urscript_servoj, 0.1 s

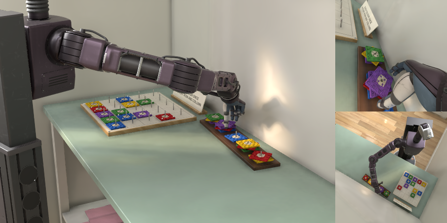R joints 68 54 -85 71 83 -37 -1, 596 -305 48, 0 1 -100, 95 31 0, 69, tips 12 -2 104, 20 80 105, 5 81 106, -8 34 56, -18 33 50. Torso joints 669. Base. Camera -774 -1384 717, 66 67 -34, 71 -70 -1
servoj([1.1885, 0.9393, -1.4904, 1.2349, 1.4500, -0.6372, -0.0215])
rq_move(36)
set_thumb([0.012, -0.002, 0.104])
set_index([0.020, 0.080, 0.105])
set_middle([0.005, 0.081, 0.106])
set_ring([-0.008, 0.034, 0.056])
set_little([-0.018, 0.033, 0.050])
set_torso([0.669])
set_base([0.000, 0.000, 0.0000])

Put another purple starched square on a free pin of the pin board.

servoj([1.1781, 0.9326, -1.4890, 1.2231, 1.4520, -0.6269, -0.0296])
rq_move(35)
set_thumb([0.012, -0.001, 0.104])
set_base([0.000, 0.000, -0.0001])
